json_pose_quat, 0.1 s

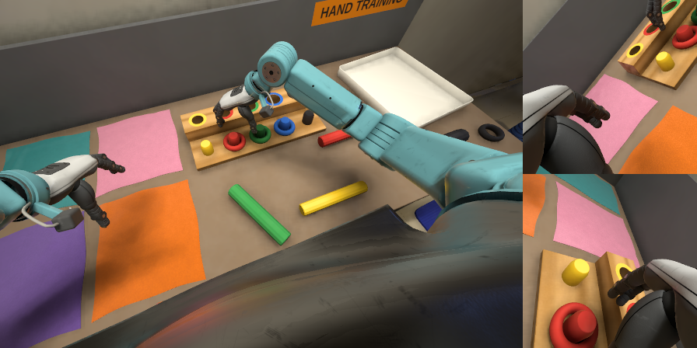R 537 -113 893, -1 0 -100, 62 78 0, 88, tips 15 -5 125, 21 98 125, 4 98 125. L 399 197 962, 0 0 -100, -97 26 0, 96, tips 15 12 123, 21 -106 124, 4 -106 125. Base. Head -22 61. Camera 132 -25 1338, 45 -18 -87, -38 -93 0
{"right": {"position": [0.537, -0.113, 0.893], "rotation": [0.003, -0.331, -0.944, 0.000], "gripper": 0.088, "thumb": [0.015, -0.005, 0.125], "index": [0.021, 0.098, 0.125], "middle": [0.004, 0.098, 0.125]}, "left": {"position": [0.399, 0.197, 0.962], "rotation": [0.001, 0.607, -0.794, 0.000], "gripper": 0.096, "thumb": [0.015, 0.012, 0.123], "index": [0.021, -0.106, 0.124], "middle": [0.004, -0.106, 0.125]}, "base": [0.000, 0.000, 0.000], "head": [-0.388, 1.063]}

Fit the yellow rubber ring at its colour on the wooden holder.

{"right": {"position": [0.536, -0.152, 0.893], "rotation": [0.003, -0.396, -0.918, -0.001], "middle": [0.004, 0.099, 0.125]}, "left": {"position": [0.398, 0.197, 0.962]}}
